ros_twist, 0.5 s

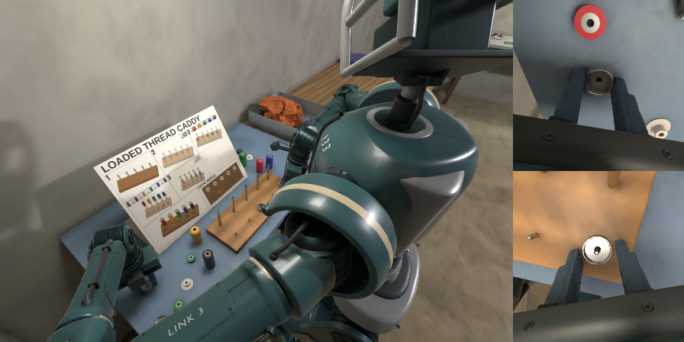R 296 -137 38, 23 10 -97, 42 -91 0, 36. L 401 381 15, 0 0 -100, -36 -93 1, 29. Base. Camera 13 424 656, 44 -60 -67, -81 -59 0

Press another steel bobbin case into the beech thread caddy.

right_twist: {linear: {x: 0.016, y: -0.027, z: 0.092}, angular: {x: -0.04, y: 0.14, z: 0.03}}
right_gripper: {position: 0.045}
left_twist: {linear: {x: -0.018, y: -0.050, z: 0.031}, angular: {x: 0.00, y: 0.00, z: 0.00}}
left_gripper: {position: 0.017}
cmd_vel: {linear: {x: 0.000, y: 0.000}, angular: {z: 0.000}}
